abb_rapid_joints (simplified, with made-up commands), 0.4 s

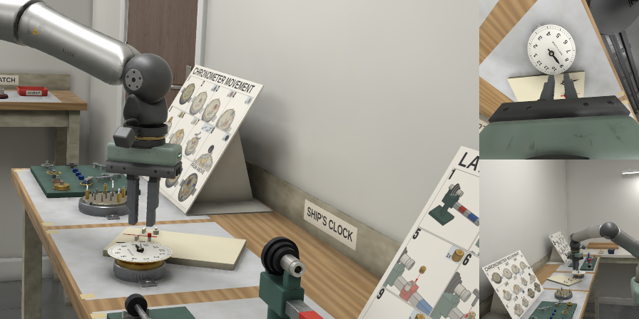R joints -49 57 -82 107 59 74 71, 525 -34 78, 0 0 -100, -85 53 0, 18. Torso joints 468. Camera 184 -1230 431, 38 90 -20, 92 -38 6
MoveAbsJ [-49.2,56.5,-81.5,107.0,59.2,73.6,71.1], v10, fine, tool0;
g_MoveTo 17.9;
Set_torso [468.4];

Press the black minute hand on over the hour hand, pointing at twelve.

MoveAbsJ [-50.7,53.7,-75.2,105.5,56.6,68.9,47.4], v150, fine, tool0;
Set_torso [467.5];
